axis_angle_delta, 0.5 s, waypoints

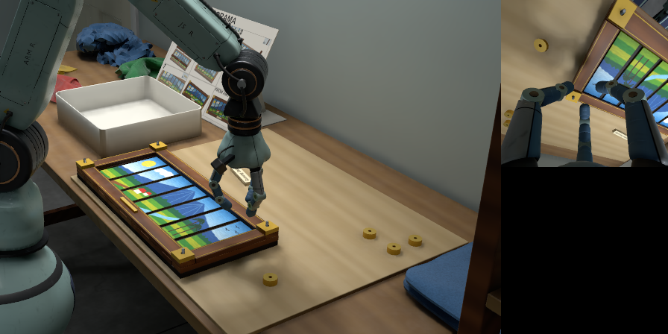R 320 -217 917, 1 2 -100, 3 100 2, 39, tips 0 -27 147, 24 14 147, -24 14 147. Base. Camera -339 -1215 1561, 51 75 -43, 83 -55 2

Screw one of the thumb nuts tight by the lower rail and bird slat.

position: -1.2 -10.5 -2.9; rotation: -0.05 0.02 -1.00 8.9; gripper: 4.0; thumb: 0.0 0.0 0.1; index: 0.0 0.0 0.0; middle: -0.1 0.0 0.0
base: 0.0 0.0 0.0
